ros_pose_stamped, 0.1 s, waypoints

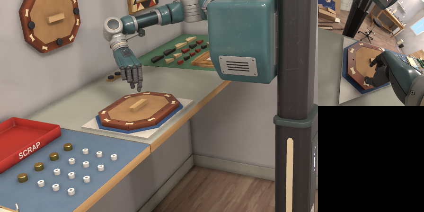R 469 -30 69, -5 5 -100, -85 51 7, 22, tips 15 21 125, 15 72 126, 6 44 74, -10 40 66, -21 39 59. Base. Camera -379 1159 577, 50 -78 -38, -86 -50 -9
pose: {position: {x: 0.4694, y: -0.0295, z: 0.0688}, orientation: {x: 0.492, y: -0.870, z: -0.034, w: 0.009}}
gripper: {position: 0.0223}
thumb: {thumb_x: 0.0150, thumb_y: 0.0208, thumb_z: 0.1247}
index: {index_x: 0.0147, index_y: 0.0723, index_z: 0.1259}
middle: {middle_x: 0.0062, middle_y: 0.0439, middle_z: 0.0742}
ring: {ring_x: -0.0100, ring_y: 0.0400, ring_z: 0.0660}
little: {little_x: -0.0211, little_y: 0.0391, little_z: 0.0591}
base: {forward: 0.0000, left: 0.0000, turn_left: 0.000}

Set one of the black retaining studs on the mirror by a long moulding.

pose: {position: {x: 0.5188, y: -0.0977, z: 0.0690}, orientation: {x: 0.251, y: -0.967, z: -0.030, w: 0.002}}
gripper: {position: 0.0224}
thumb: {thumb_x: 0.0149, thumb_y: 0.0202, thumb_z: 0.1247}
index: {index_x: 0.0144, index_y: 0.0724, index_z: 0.1258}
middle: {middle_x: 0.0061, middle_y: 0.0435, middle_z: 0.0740}
ring: {ring_x: -0.0101, ring_y: 0.0399, ring_z: 0.0659}
little: {little_x: -0.0207, little_y: 0.0391, little_z: 0.0592}
base: {forward: -0.0001, left: -0.0001, turn_left: 0.000}
